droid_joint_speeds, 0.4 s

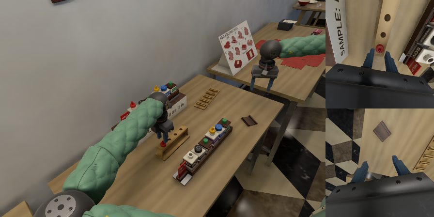R joints 111 69 -106 123 -82 89 104, 625 -360 183, 0 0 -100, 77 64 0, 70. L joints 104 46 -108 109 97 -80 -20, 745 197 115, 0 0 -100, -99 -16 0, 30. Torso joints 533. Camera 216 522 807, 64 -42 -64, -60 -79 -9

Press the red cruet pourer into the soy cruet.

[0.00, 0.00, 0.00, 0.00, 0.00, 0.00, 0.00, 0.37, -0.03, 0.00, -0.01, 0.00, -0.03, 0.02, 0.02, 0.73, 0.000]
